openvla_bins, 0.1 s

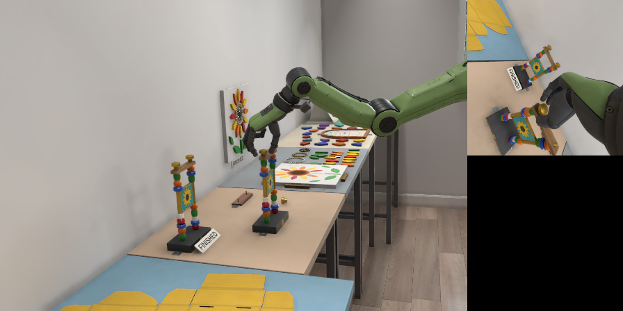R 84 -16 1424, 3 86 51, -99 8 -8, 32, tips 15 23 124, 24 70 125, 6 71 125, -10 40 66. Base. Camera 554, -6 -97 -22

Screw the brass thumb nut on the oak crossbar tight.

128 128 128 128 128 128 66 128 130 128 128 126 128 128 126 128 128 128 128 128 128 128
